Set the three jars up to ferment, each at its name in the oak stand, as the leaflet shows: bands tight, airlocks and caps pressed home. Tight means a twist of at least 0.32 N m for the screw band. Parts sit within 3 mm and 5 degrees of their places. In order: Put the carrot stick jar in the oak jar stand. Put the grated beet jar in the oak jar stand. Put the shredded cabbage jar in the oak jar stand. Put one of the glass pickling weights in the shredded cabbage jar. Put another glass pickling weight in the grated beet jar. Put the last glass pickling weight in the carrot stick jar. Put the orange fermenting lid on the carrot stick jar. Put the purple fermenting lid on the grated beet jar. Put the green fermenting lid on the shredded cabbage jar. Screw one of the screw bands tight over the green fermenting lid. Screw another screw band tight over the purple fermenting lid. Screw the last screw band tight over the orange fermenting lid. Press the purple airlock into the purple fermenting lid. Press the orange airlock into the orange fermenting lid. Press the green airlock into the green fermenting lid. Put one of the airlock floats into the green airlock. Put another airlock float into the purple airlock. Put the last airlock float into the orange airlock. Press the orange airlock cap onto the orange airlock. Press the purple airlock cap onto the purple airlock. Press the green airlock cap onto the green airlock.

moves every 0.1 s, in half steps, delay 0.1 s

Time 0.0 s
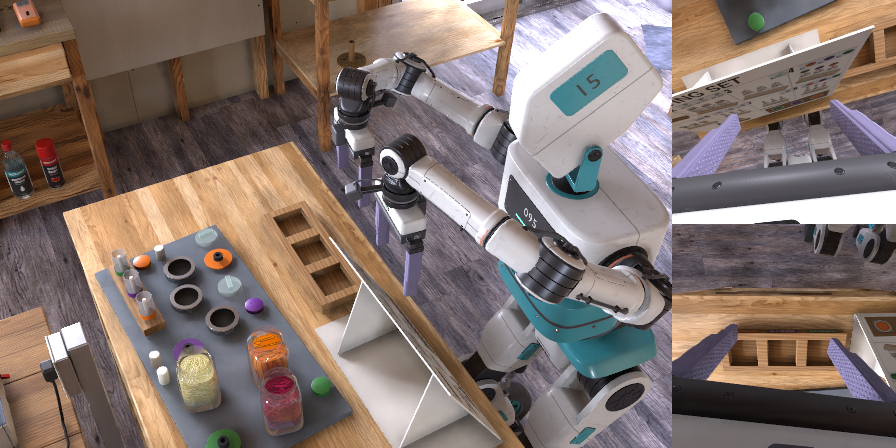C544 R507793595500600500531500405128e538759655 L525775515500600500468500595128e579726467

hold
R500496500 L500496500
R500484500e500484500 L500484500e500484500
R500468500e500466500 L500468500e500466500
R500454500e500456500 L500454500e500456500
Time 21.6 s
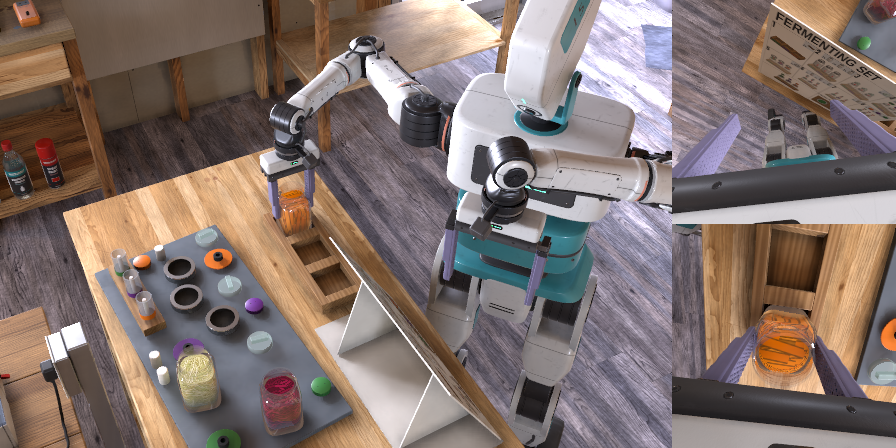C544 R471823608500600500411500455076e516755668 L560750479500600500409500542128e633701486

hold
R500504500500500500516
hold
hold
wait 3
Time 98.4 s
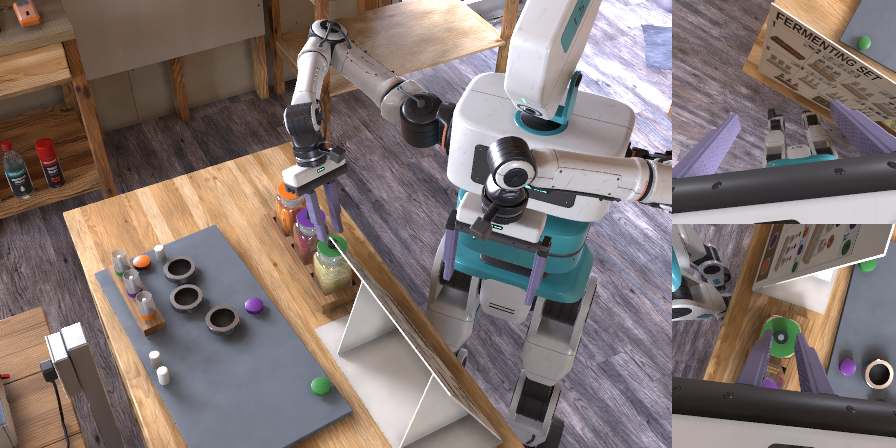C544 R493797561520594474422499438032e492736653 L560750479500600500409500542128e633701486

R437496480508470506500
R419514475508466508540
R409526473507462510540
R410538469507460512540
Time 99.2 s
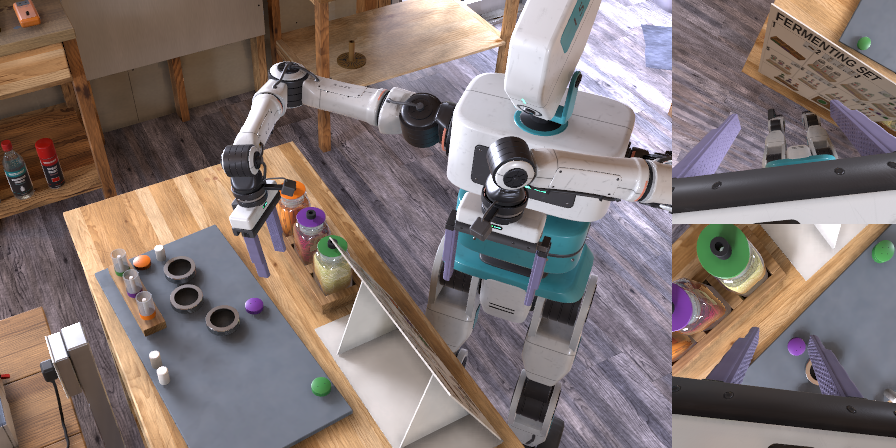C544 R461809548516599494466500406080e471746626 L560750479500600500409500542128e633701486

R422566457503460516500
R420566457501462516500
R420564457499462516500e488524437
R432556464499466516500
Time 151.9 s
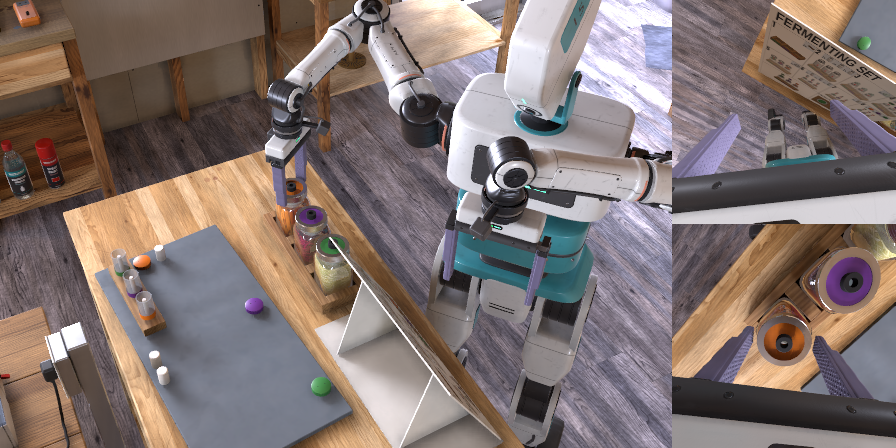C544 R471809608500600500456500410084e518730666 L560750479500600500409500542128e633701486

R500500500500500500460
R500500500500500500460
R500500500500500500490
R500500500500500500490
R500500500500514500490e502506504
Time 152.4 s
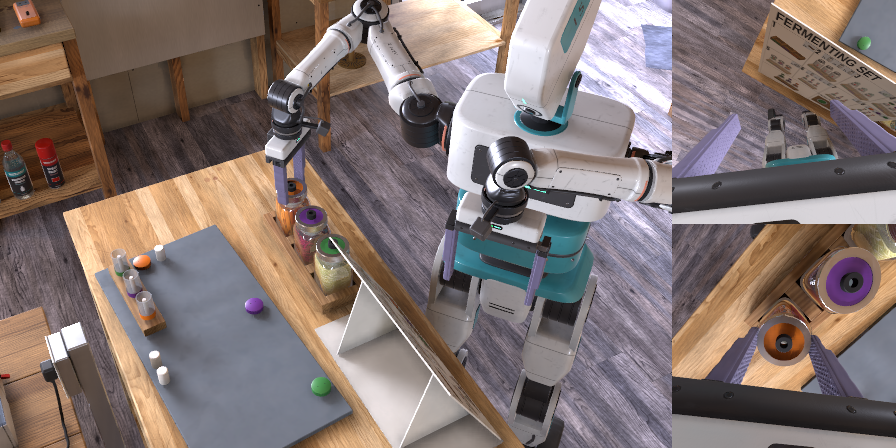C544 R471809608500600500456500410070e517730666 L560750479500600500409500542128e633701486

R500500500500536500500
R500500500500562500500
R500500500500584500500
R500500500500598500500e502490498
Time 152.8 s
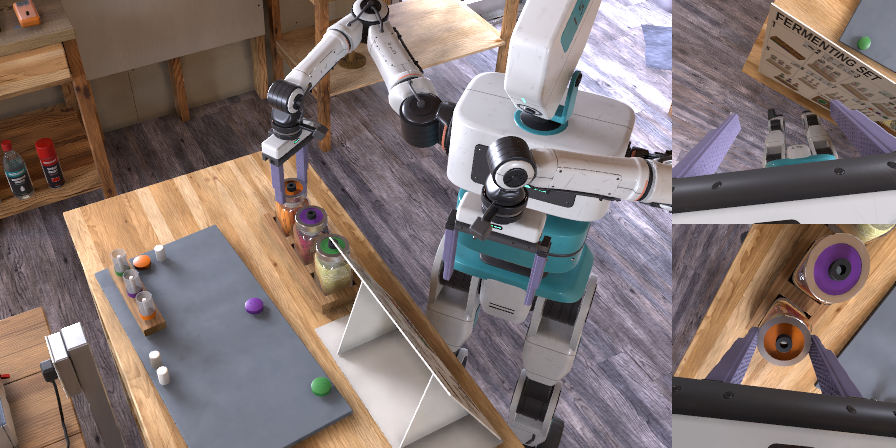C544 R471809608500600500434500425070e517729666 L560750479500600500409500542128e633700486

R500500500500602502500
R500500500500602502500
R500500500500602500500
R500500500500602500500e502484496
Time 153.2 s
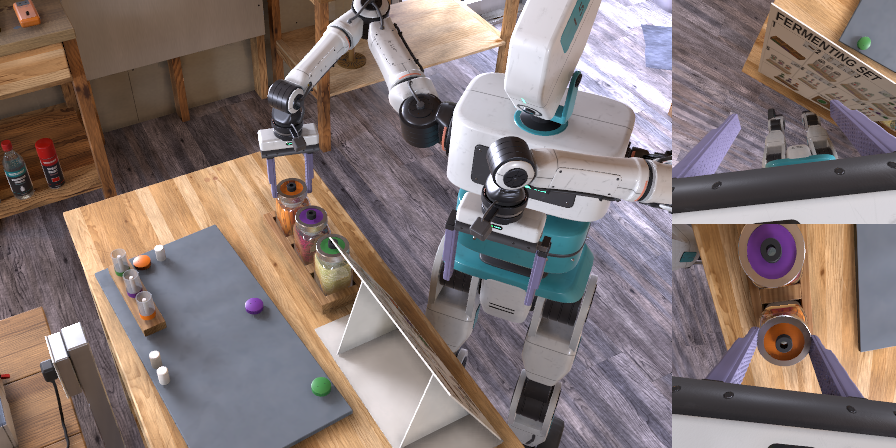C544 R471809608500600500400500491070e517726665 L560750479500600500409500542128e633701486

R500500500500602502500
R500500500500600502500
R500500500500600500500e500484494
R500500500500602500500
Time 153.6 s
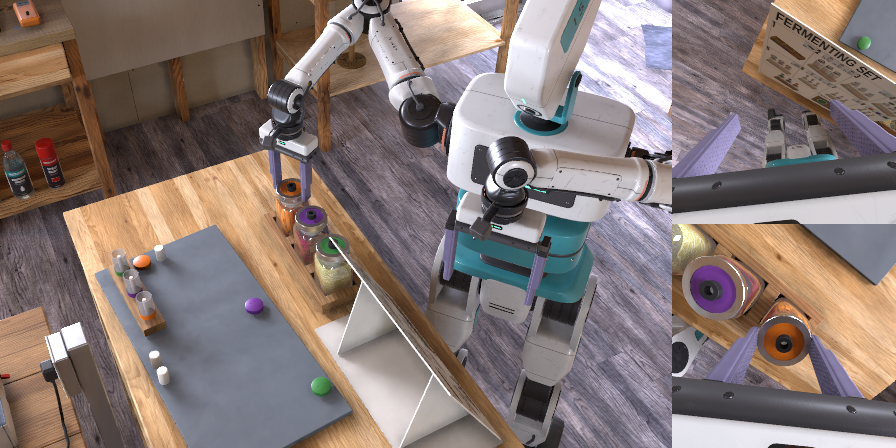C544 R471809608500600500422500563070e518722664 L560750479500600500409500542128e633701486

R500500500500602500500
R500500500500602500500e501480490
R500500500500602500500
R500500500500602500500
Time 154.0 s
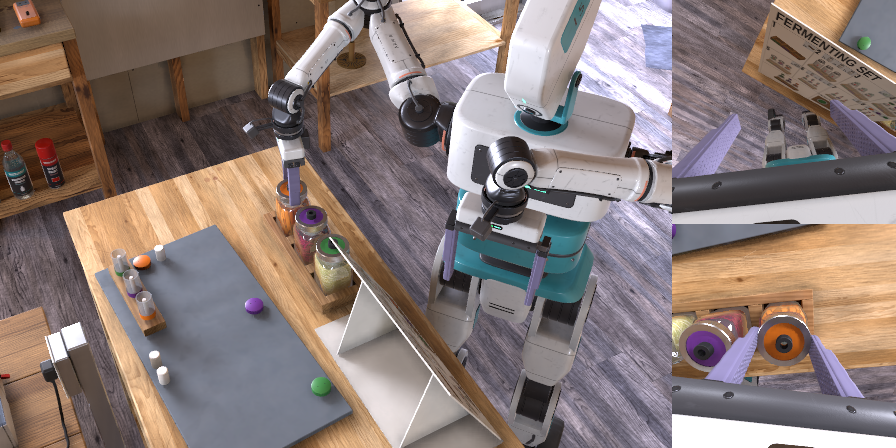C544 R471809608500600500488500599070e518717662 L560750479500600500409500542128e633701486

R500500502500602500500e501478490
R500500502500602500500
R500500502500602500500
R500500500500602500500e497476484
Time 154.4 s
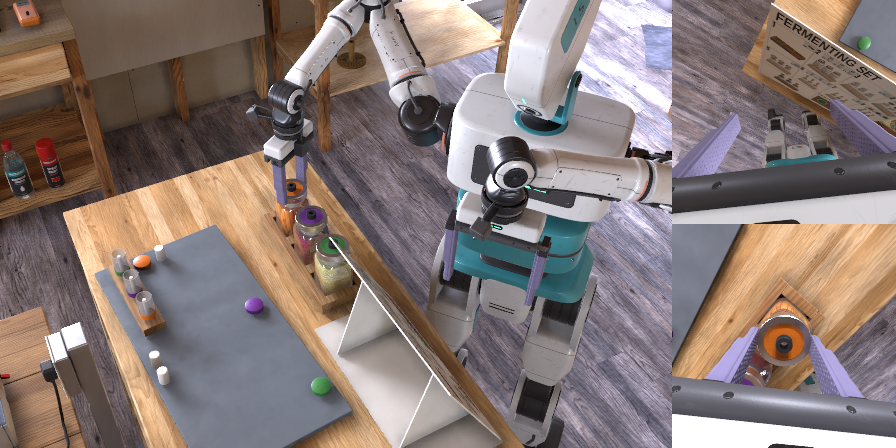C544 R471809608500600500561500579070e518712659 L560750479500600500409500542128e633701486

R500500500500602500500
R500500502500592500500
R500500502500574500500e499482486
R500500502500552500500
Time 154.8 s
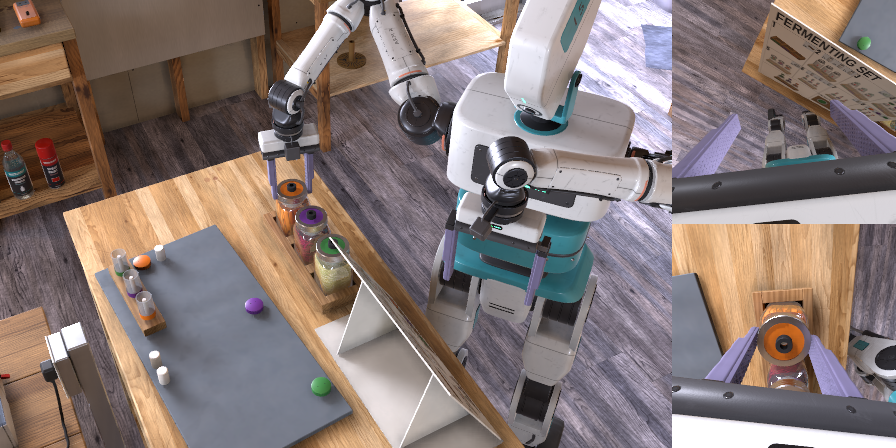C544 R471810608500600500598500518070e517706655 L560750479500600500409500542128e633701486

hold
R498500500500510500500
hold
hold
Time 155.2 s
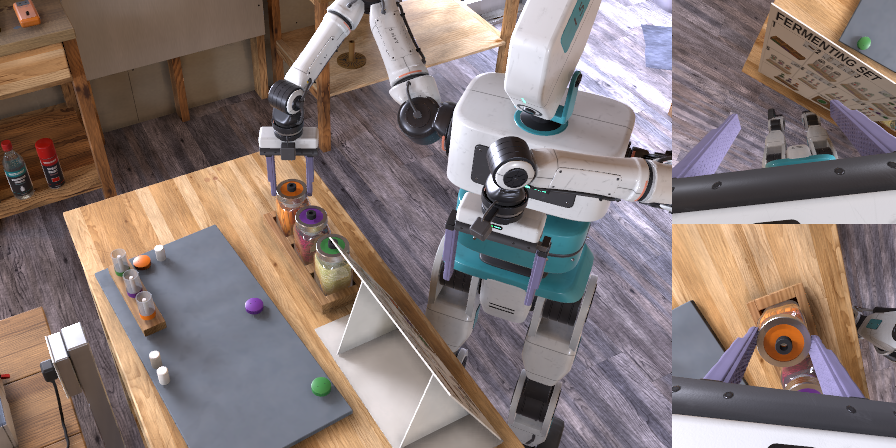C544 R471810608500600500600500497072e517705654 L560750479500600500409500542128e633701486

R500500500500494500500
R500500500500484500514
R500500500500484500500
hold
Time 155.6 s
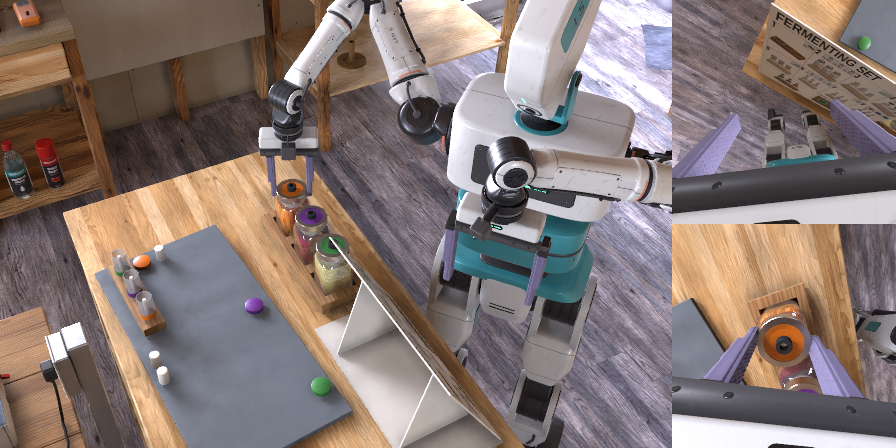C544 R471810608500600500600500502072e517705655 L560750479500600500409500542128e633701486

R500500500
hold
hold
R500498500
R500490500
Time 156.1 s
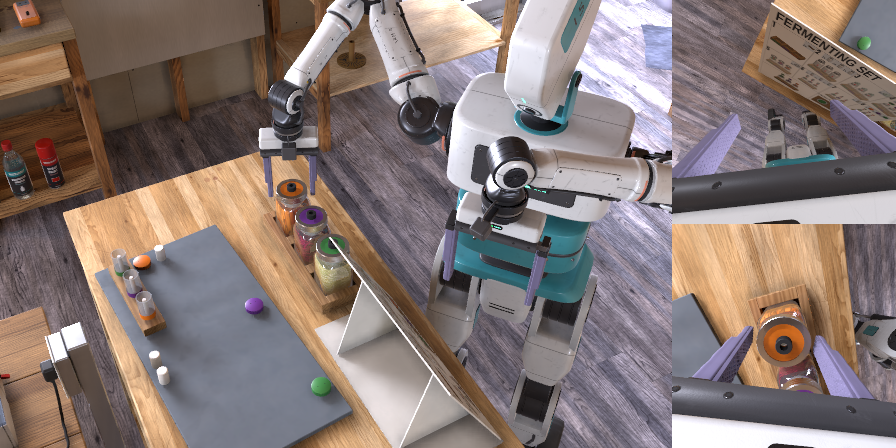C544 R471810608500600500600500505086e517705655 L560750479500600500409500542128e633701486

R500478500e512502507
R500462500e519524523
R498450498500498500500e516542533
R488450493502488500500e495544524
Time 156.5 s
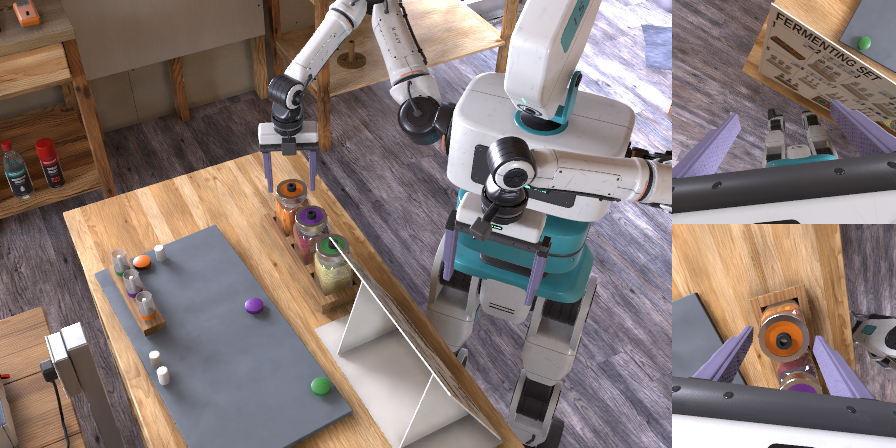C544 R471805608500600500600500505086e520707657 L560750479500600500409500542128e633701486

R477460485506476500500e466536506
R458482473508468500500e439524486
R440500462508466500472e420514469
R430508458508466500500e414514461
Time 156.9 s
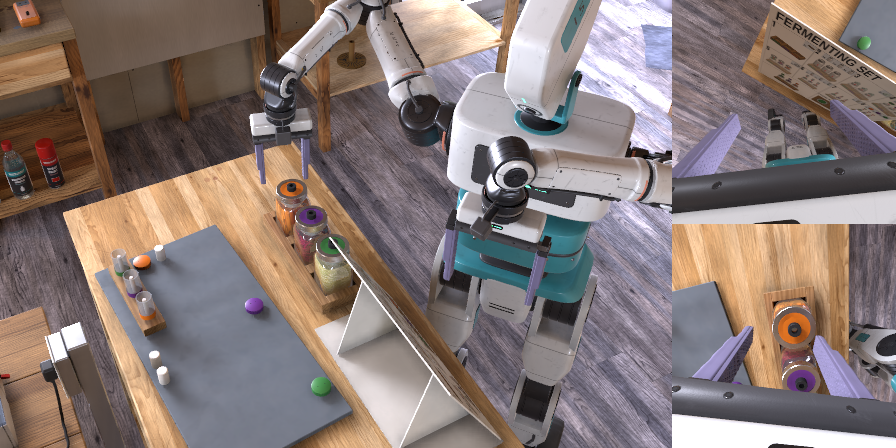C544 R466796605499600503598501521086e514715659 L560750479500600500409500542128e633701486

R427510456508464502500e418520459
R427512454508464504500
R427516454508464506500
R427518454506464506500
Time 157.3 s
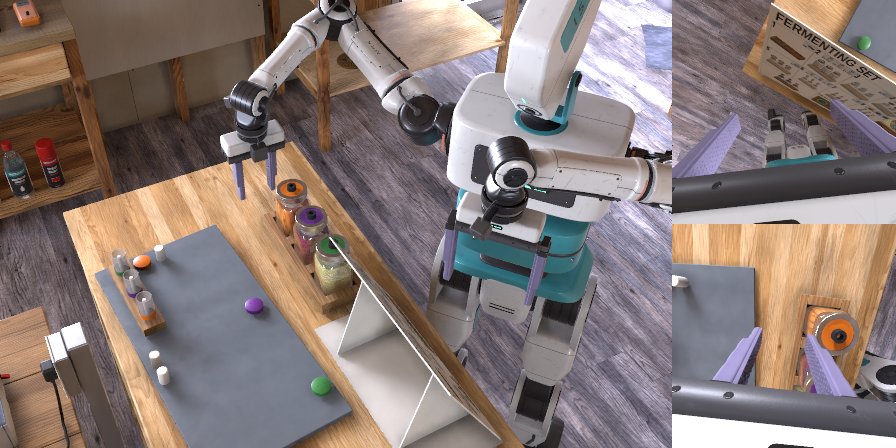C544 R450798595497600509589499546058e495719650 L560750479500600500409500542128e633701486

R425518453506464506500
R425518455506464508500
R425518453506464508500
R425516453506464508500
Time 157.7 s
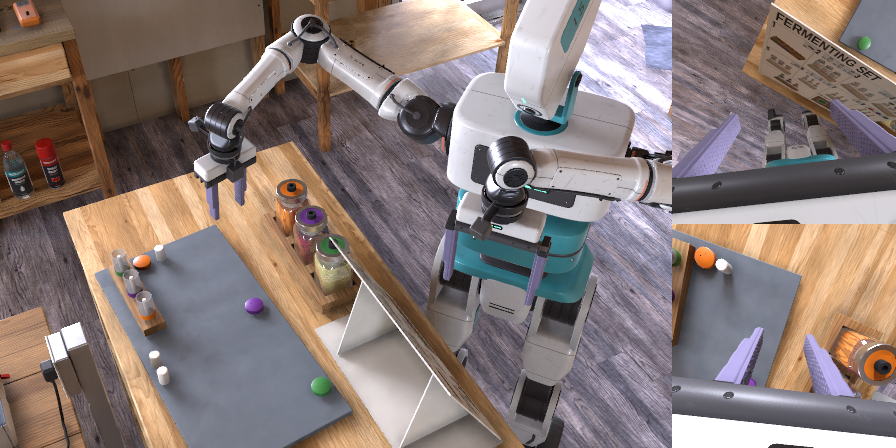C544 R434802585490599512573499568058e482728639 L560750479500600500409500542128e633701486

R425518451503462510500
R425518451503462510500
R423516451503464510500
R423516451503464510500
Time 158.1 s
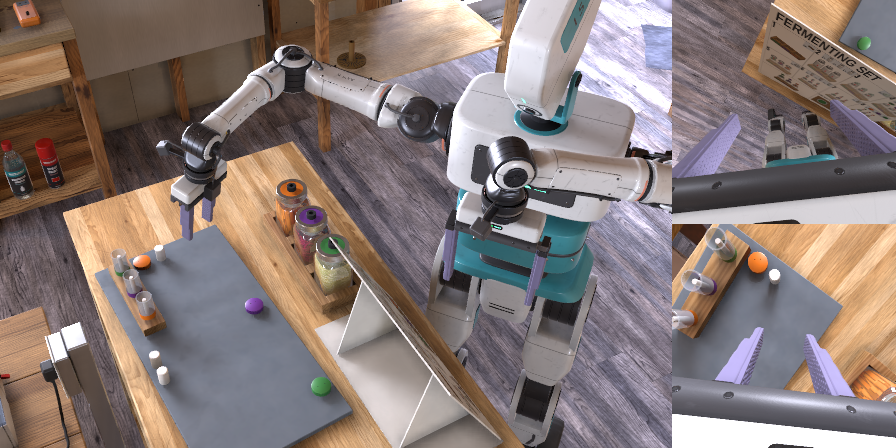C544 R418806574482598511551500586058e473740628 L560750479500600500409500542128e633701486

R423516449503464510500
R423514449503464510500
R423514449501462512500
R421514449499462512500e492528437
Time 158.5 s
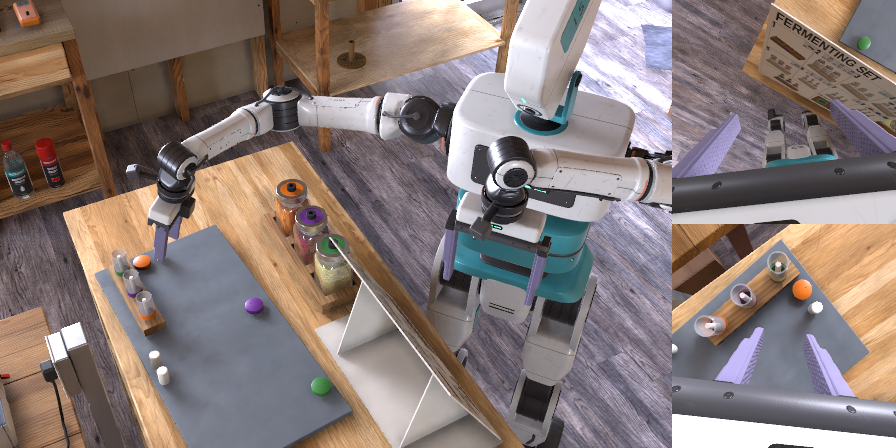C544 R401810564475597508526499596058e468757614 L560750479500600500409500542128e633701486

R423512451501464512500e492514433
R436510458501470512500e495510444
R454506469499478510500
R473500484
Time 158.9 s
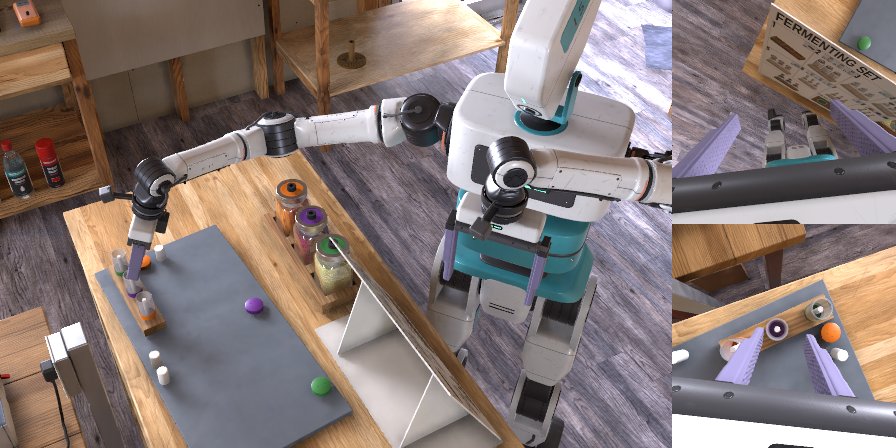C544 R387814553468595501500499600058e466761599 L560750479500600500409500542128e633701486

R488496495
hold
hold
hold
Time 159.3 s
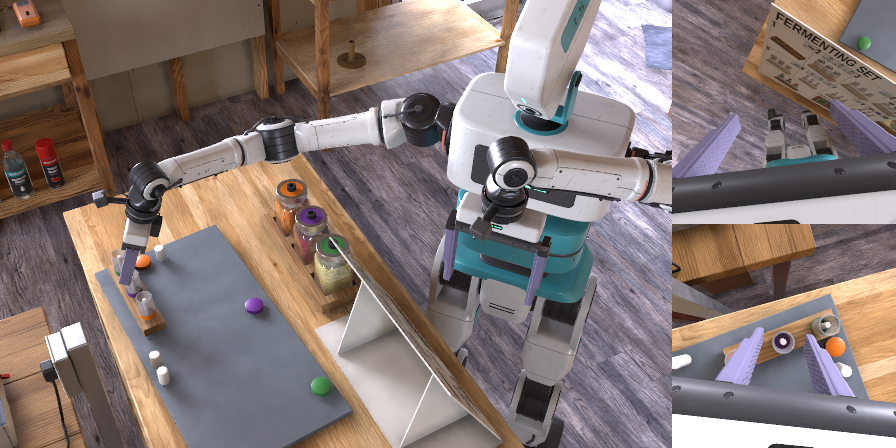C544 R383814551466594499496500600058e466762596 L560750479500600500409500542128e633701486

hold
R498500500
hold
R498500500
hold
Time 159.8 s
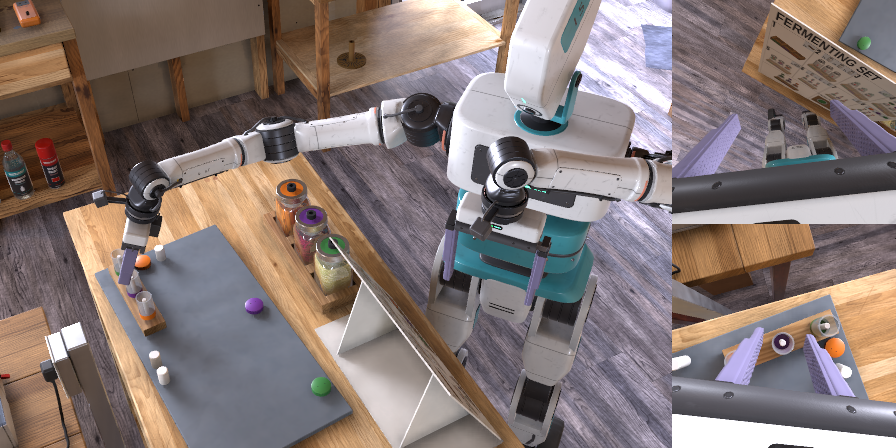C544 R383814551466594499496500600058e466762596 L560750479500600500409500542128e633701486

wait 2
R502504500500498500492
R502514500
R502536502
R500556500
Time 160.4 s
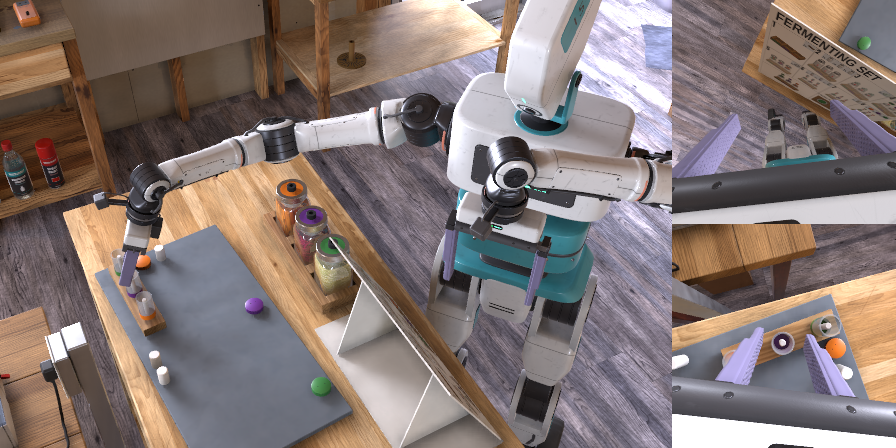C544 R383816551466594498495500600058e466762597 L560750479500600500409500542128e633701486

R500552500
R500534500
R500514500
R500504500
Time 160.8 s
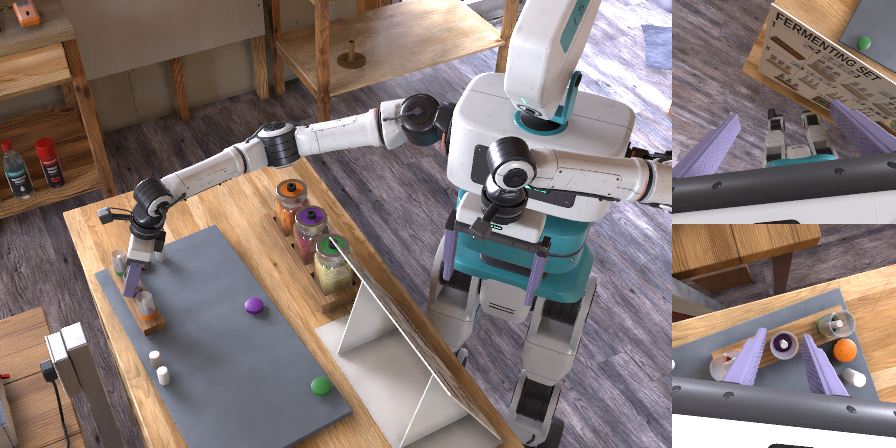C544 R383826551466594499495500600050e467765597 L560750479500600500409500542128e633701486

hold
R500500500500500500460
R500500500500500500460
R500500500500500500460
hold
R500500500500500500467
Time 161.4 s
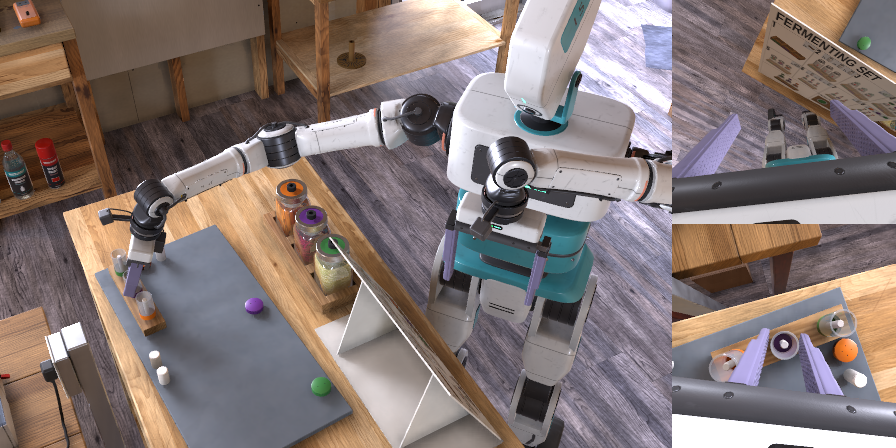C544 R383826551466594498495500600033e467765597 L560750479500600500409500542128e633701486

hold
R500492500
R500478500
R500466500
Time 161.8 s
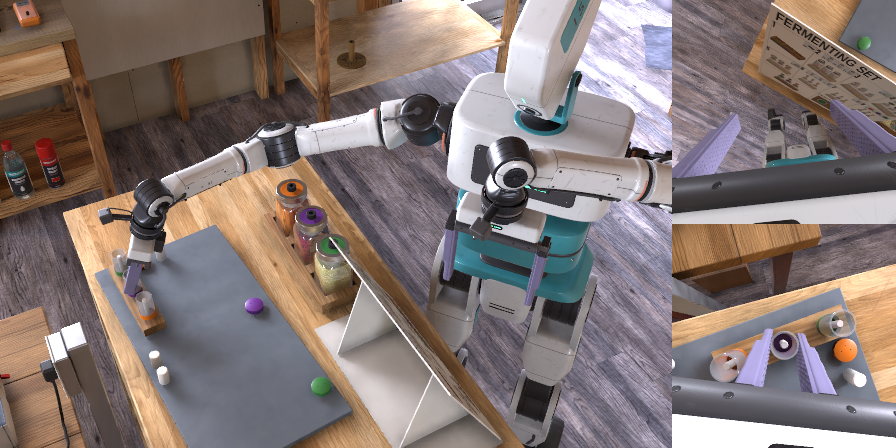C544 R383825551466594498495500600033e467765597 L560750479500600500409500542128e633701486

R500466500
R500474500
hold
R500496500
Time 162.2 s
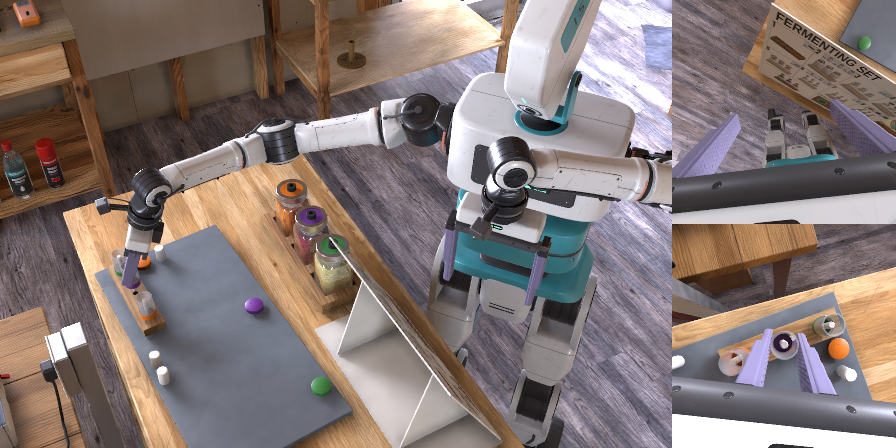C544 R383819551466594499495500600033e466763597 L560750479500600500409500542128e633701486

hold
R500500500
R510498503500496500500
R526490508500488500500
R545480517500478500500
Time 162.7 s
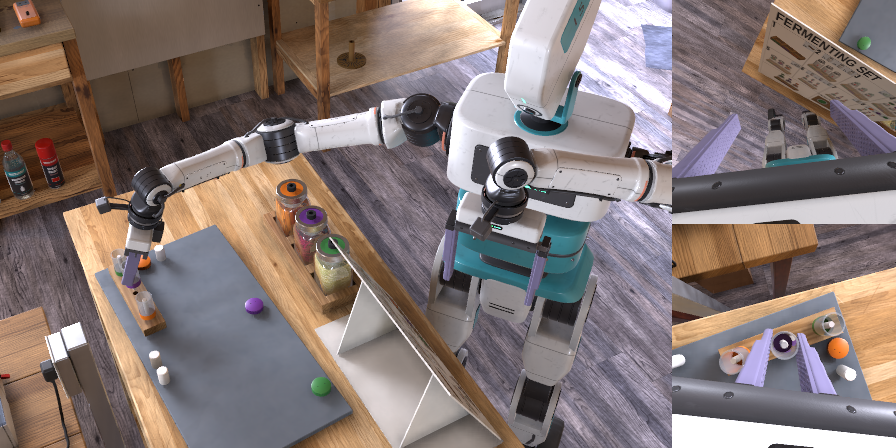C544 R384818551466594498494500600033e466763599 L560750479500600500409500542128e633701486

R565474522498470500500
R577470525498464498500
R583468523500462496500
R585468523500462496500
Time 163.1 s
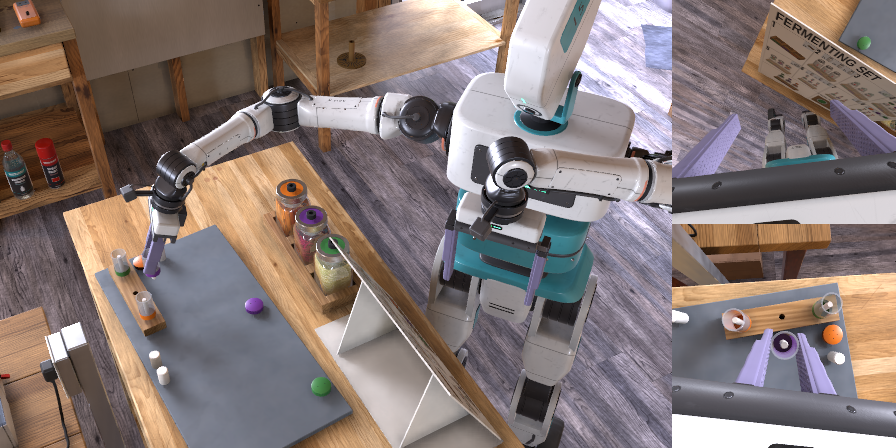C544 R396813556465593491473500596033e469753619 L560750479500600500409500542128e633701486

R585470525500462496500
R583470525500462496500
R583470525500462498500e551432553
R583470525498462498500e553448551
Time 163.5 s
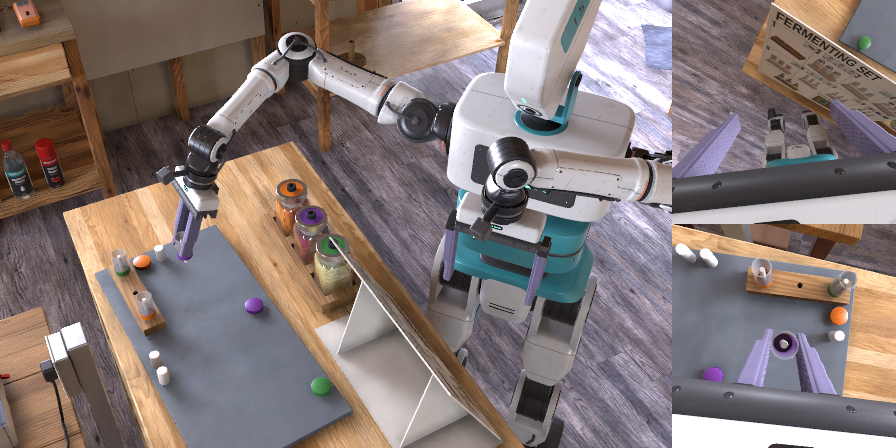C544 R415806561470594482447499585033e477730633 L560750479500600500409500542128e633701486

R581470527498462498500e555458549
R581470527500462498500e555468547
R583470525500462498500
R583468525500462498500
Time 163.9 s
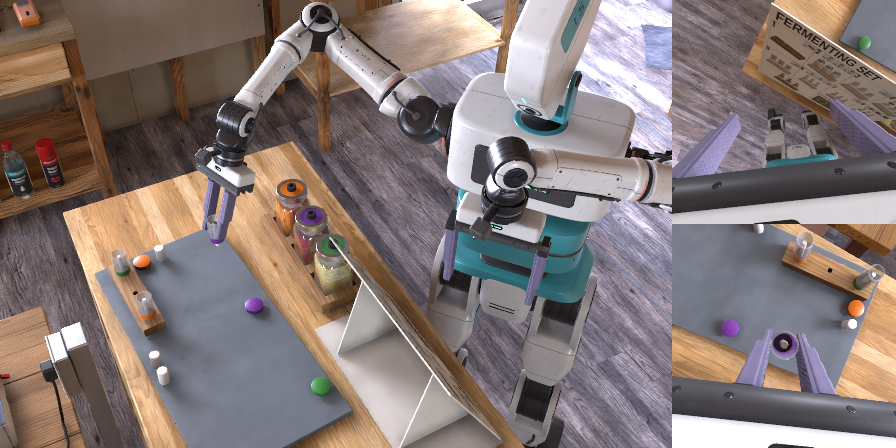C544 R433800567476594474426499567033e490720645 L560750479500600500409500542128e633701486

R581468527500462498500
R581470527500462498500
R583470527500462498500
R583472527500462498500
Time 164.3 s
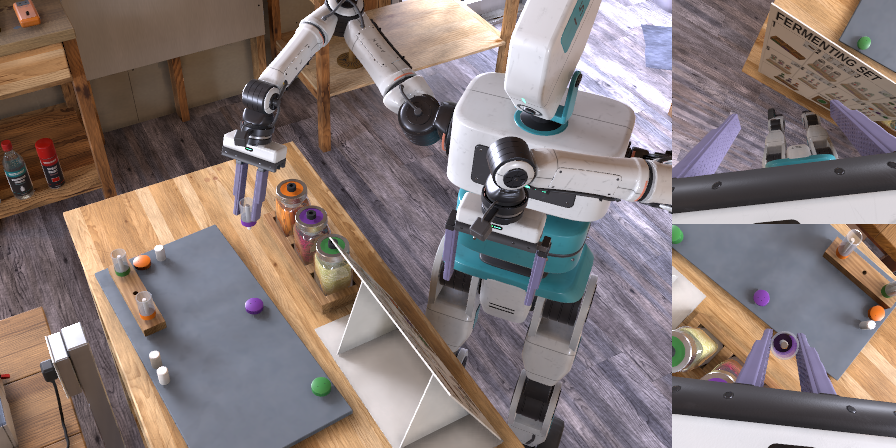C544 R450793573485594469410499543033e503717654 L560750479500600500409500542128e633701486

R583474527500462498500e554524537
R585482527500462498500e546554541
R586494529500462500500e540584542
R577502527500466500500e530588534
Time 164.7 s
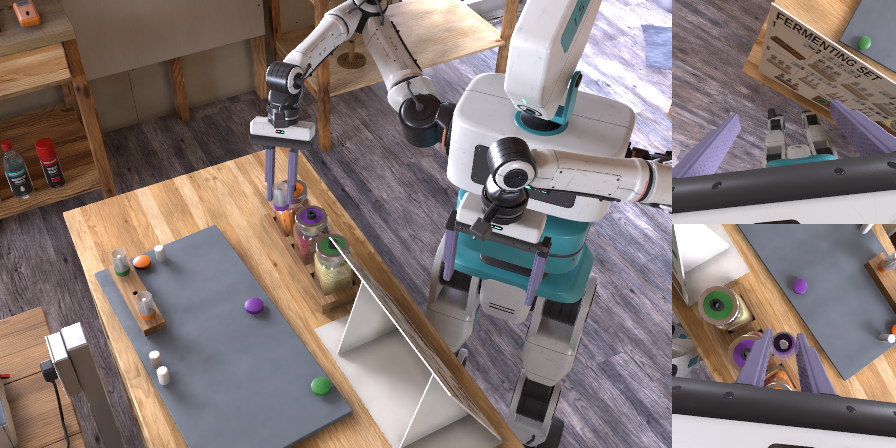C544 R469788578494594466401500517033e516723663 L560750479500600500409500542128e633701486

R559504520502472498500e515570521
R537502512502482498500e506544508
R516502505e502522504
R504500502e498504498
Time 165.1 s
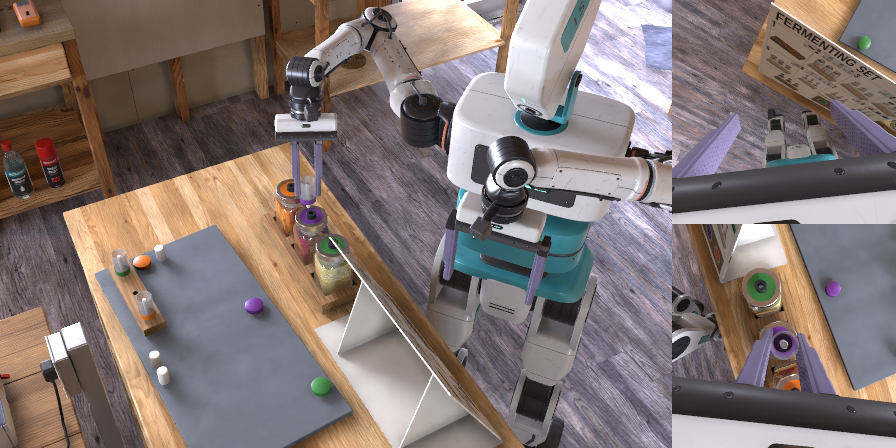C544 R482788583501594466400499497033e521738669 L560750479500600500409500542128e633701486

hold
hold
R500508498e498508500
R500516496e494518500
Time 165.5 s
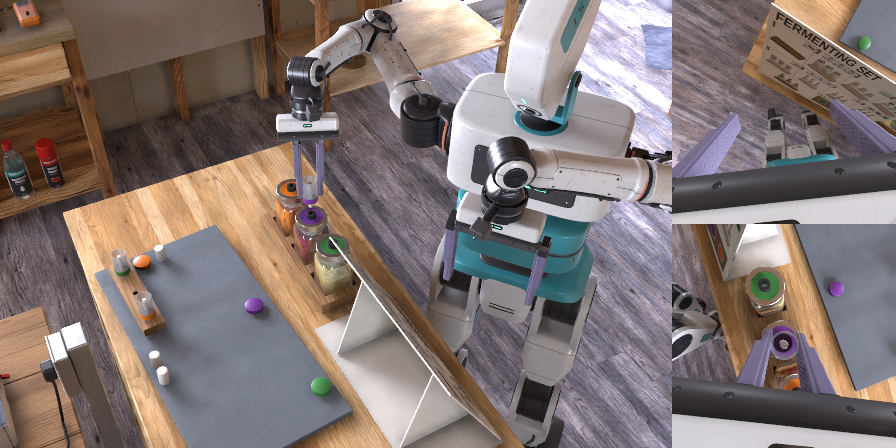C544 R483789583501594466400500496033e521739669 L560750479500600500409500542128e633701486

R500520498e494524500
R500524500e496526500
R500532500
R500536500
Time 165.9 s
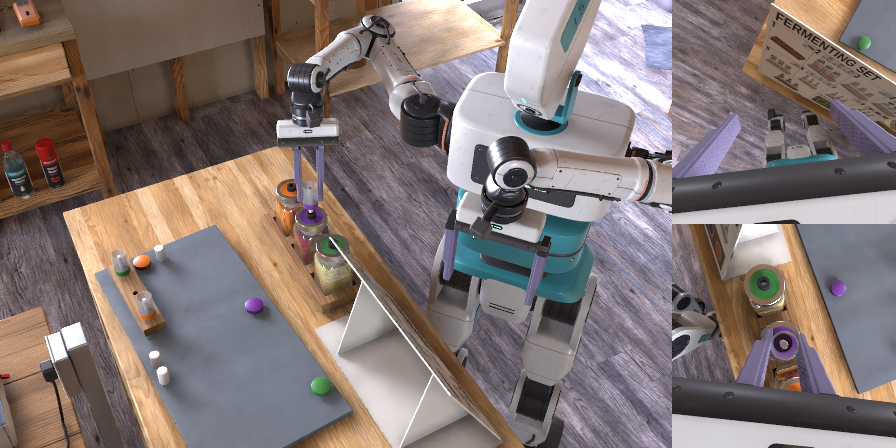C544 R483793583501594466400500496033e520744669 L560750479500600500409500542128e633701486

R500530500
R500522500
R500522502
hold
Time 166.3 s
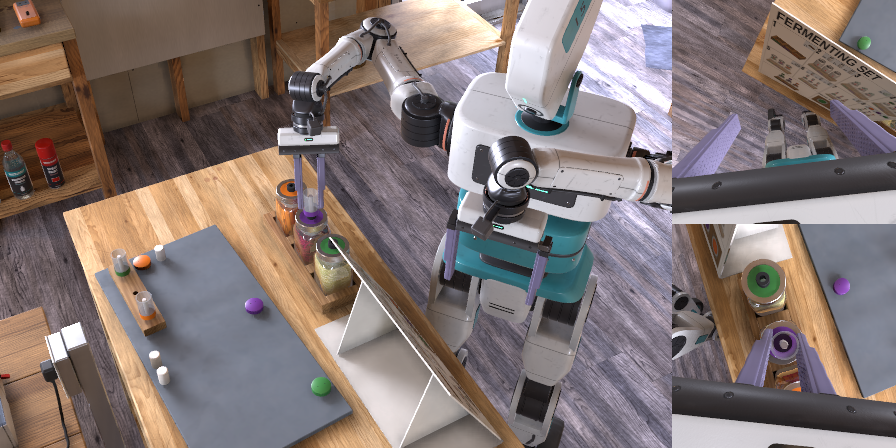C544 R483797582501594465400500496033e521744669 L561750479500600500409500542128e633701486

hold
hold
R500516502
R498510502
R500504502
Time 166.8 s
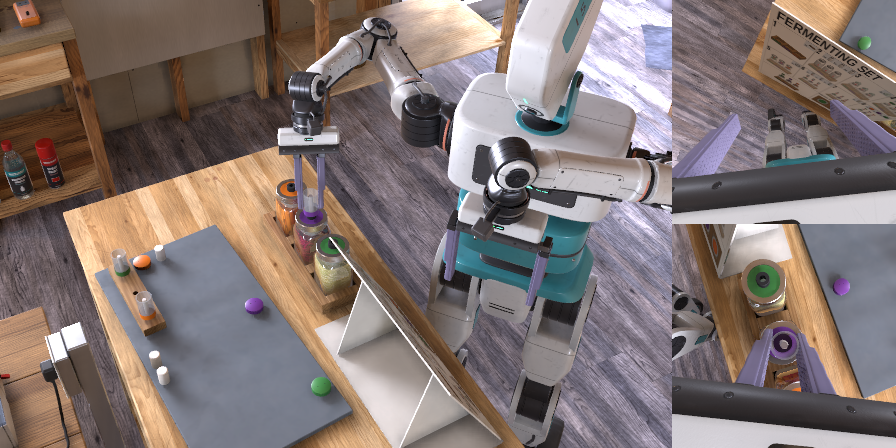C544 R483797582501594465400500496033e521745669 L561750479500600500409500542128e633701486

R500498502
hold
hold
hold
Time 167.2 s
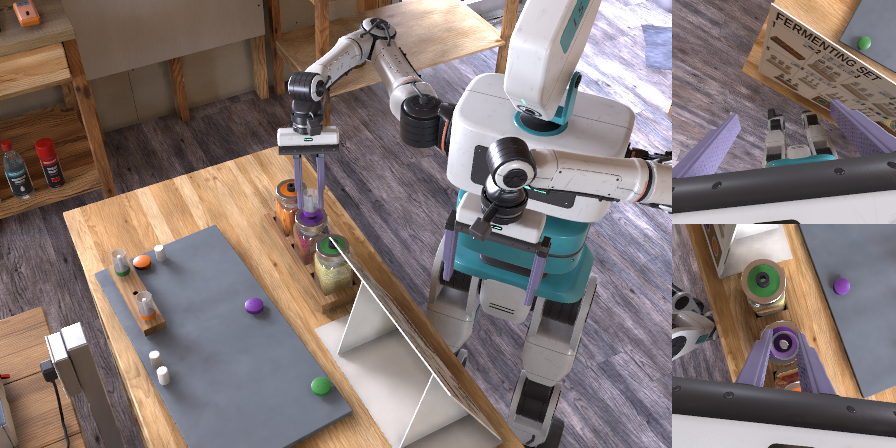C544 R483797582501594465400500496033e521745669 L560750479500600500409500542128e633701486

hold
R500498502502500500515
hold
hold
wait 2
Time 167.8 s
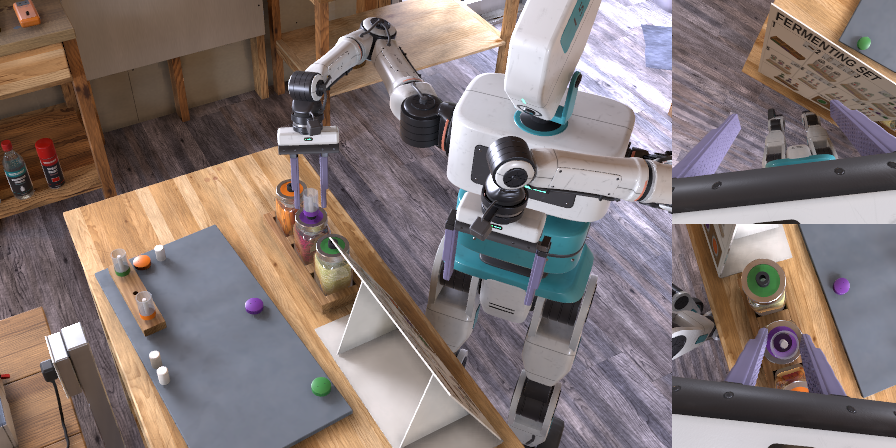C544 R483797583501594466400500496048e521744669 L560750479500600500409500542128e633701486

hold
R500490500
R500474500
R500456500
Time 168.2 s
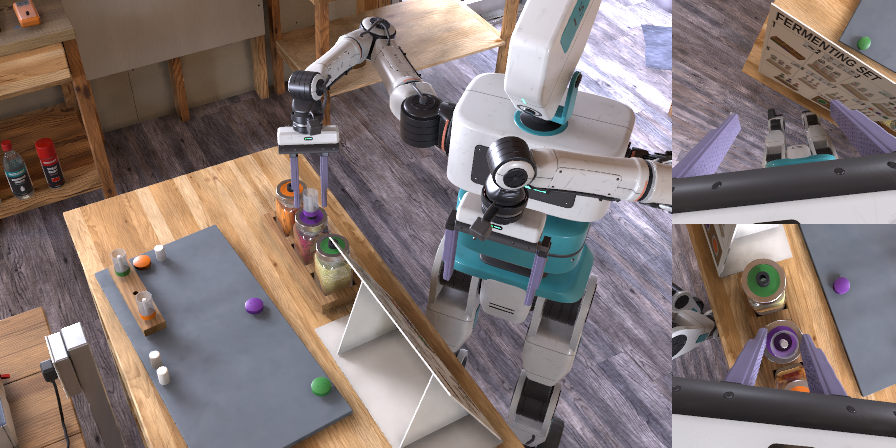C544 R483796583501594466400500496048e521744669 L560750479500600500409500542128e633701486

R500436498e478498493
R494434496500502500500e463514488
R483448491500508498500e455508483
R463474482500512498500e453492479
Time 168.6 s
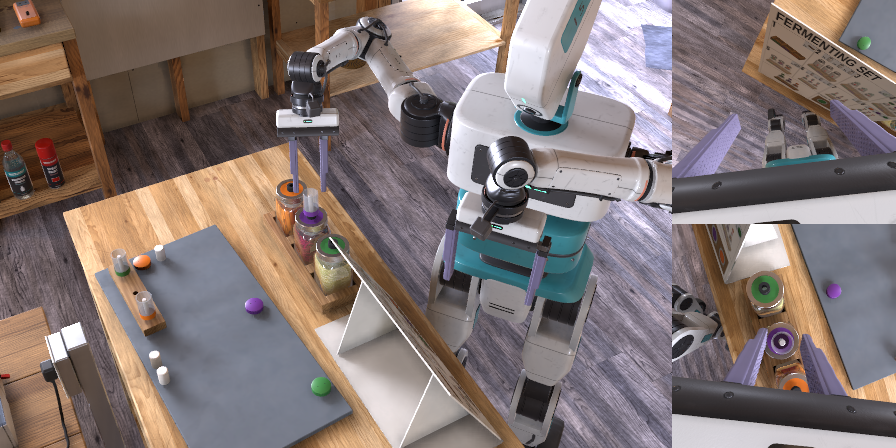C544 R482784582500594466400499496048e516744668 L560750479500600500409500542128e633701486

R446498471502514500500e448480473
R430514462502516500510e442482468
R419524455502518500500
R413532455502518500500
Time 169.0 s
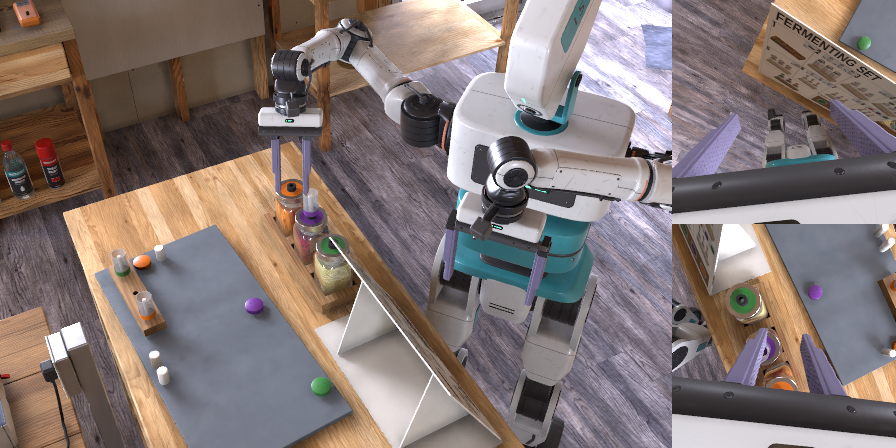C544 R471782576498595467400500507048e504741662 L560750479500600500409500542128e633701486

R413534455502518502500
R415536455502518502500
R415536453502520502500
R413536453502520502500
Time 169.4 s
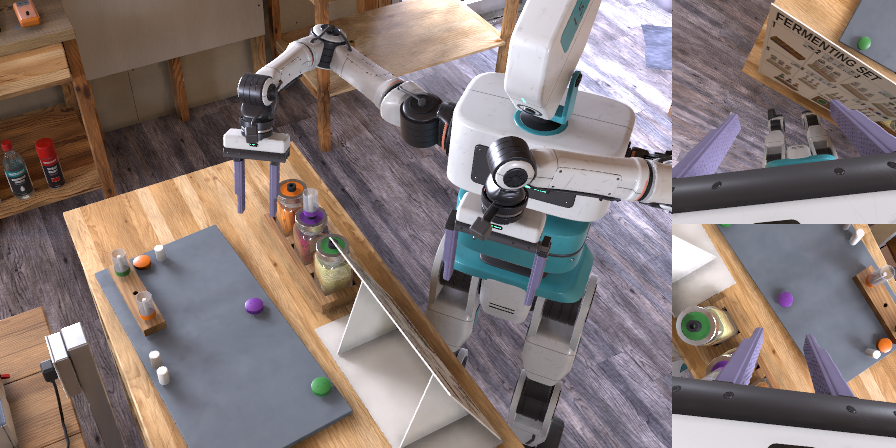C544 R453789566495595470402501520058e490739652 L560750479500600500409500542128e633701486

R413536455502518502500
R413536455502518502500
R413536455502520502500
R413536455500520502500
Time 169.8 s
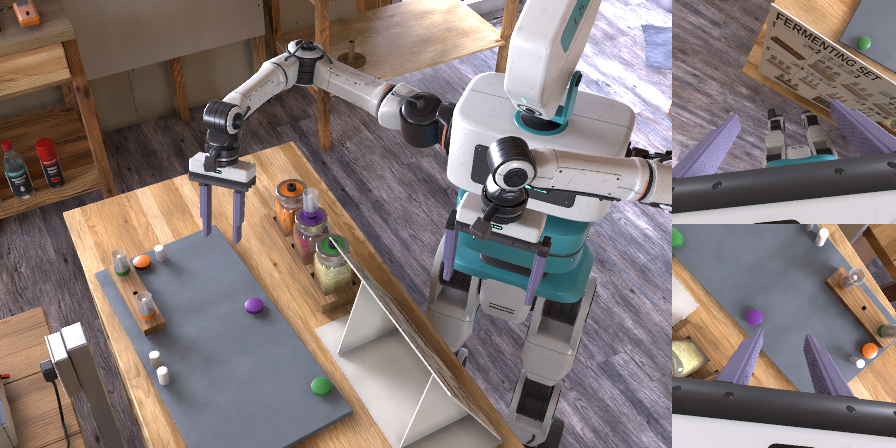C544 R434797556491596473406501534058e478742638 L560750479500600500409500542128e633701486

R413536455500518502500
R413536455502518502500
R413534455502520502500
R413534455502520502500
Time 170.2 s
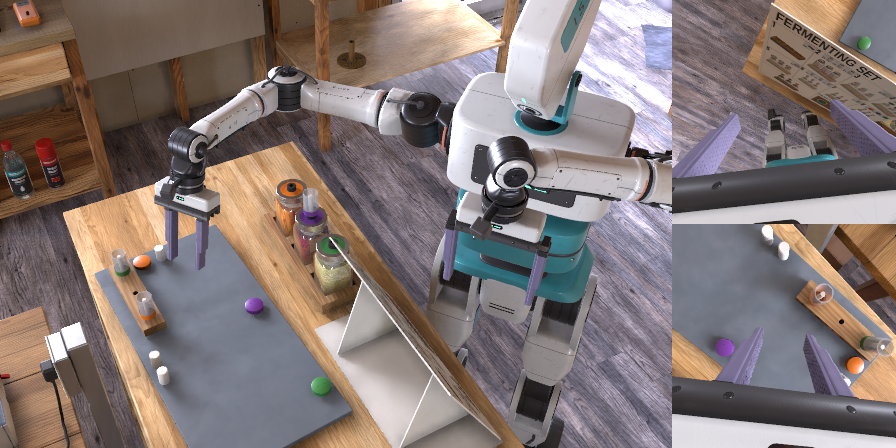C544 R415805546488596475412501547058e469748621 L560750479500600500409500542128e633701486

R413534455502518502500e482522397
R426530462502516502500
R444518473502512504500
R465510484
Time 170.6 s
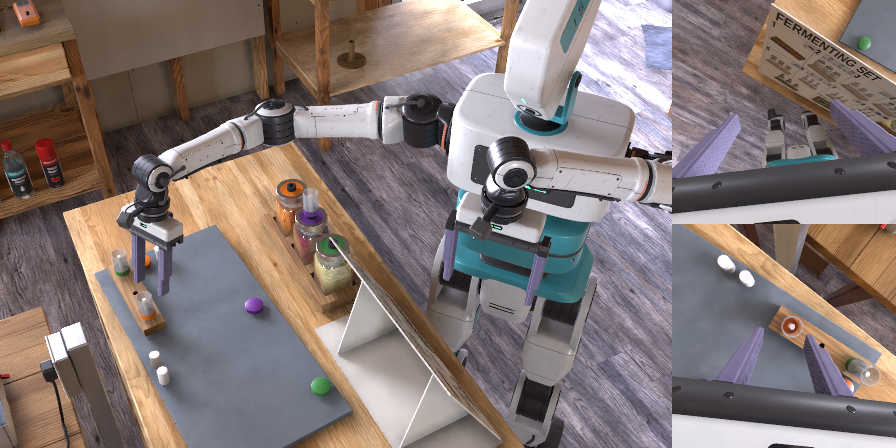C544 R398813537487597478419502558058e465753598 L560750479500600500409500542128e633701486

R484502495500502504500
hold
hold
hold
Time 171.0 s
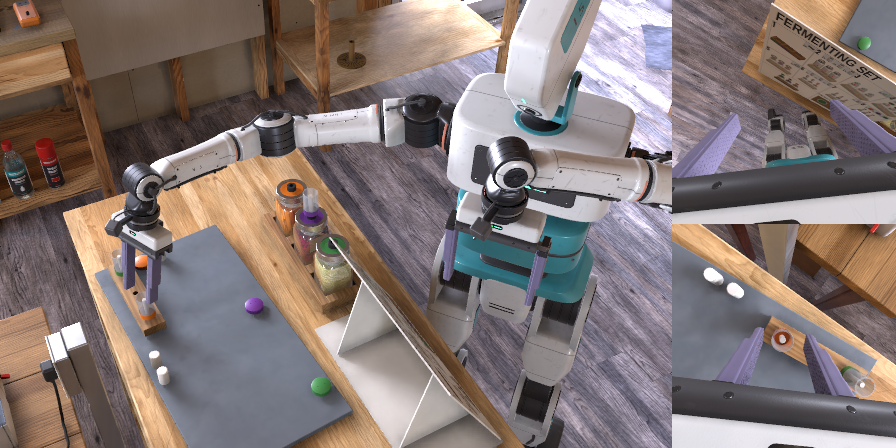C544 R393814535485597479420500560058e465754592 L560750479500600500409500542128e633701486

R500512498500500500492
R500526498
R500542498
R500552498
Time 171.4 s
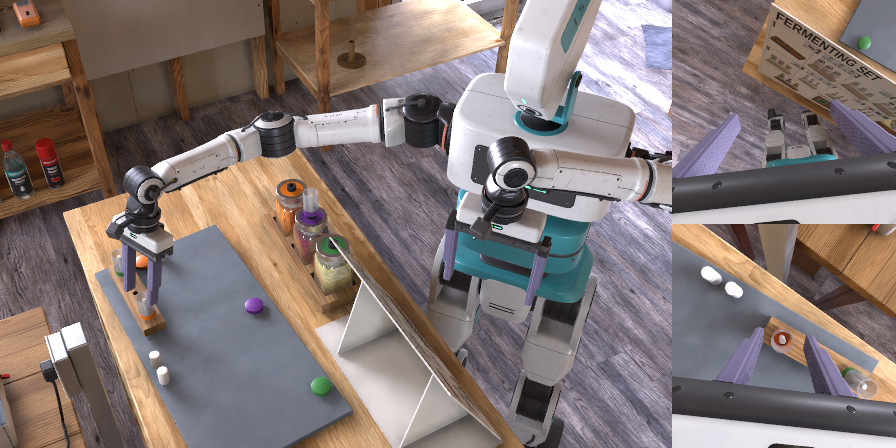C544 R393817535484597479420500560058e465755592 L560750479500600500409500542128e633701486

R500544500
R500528500
hold
R500502500
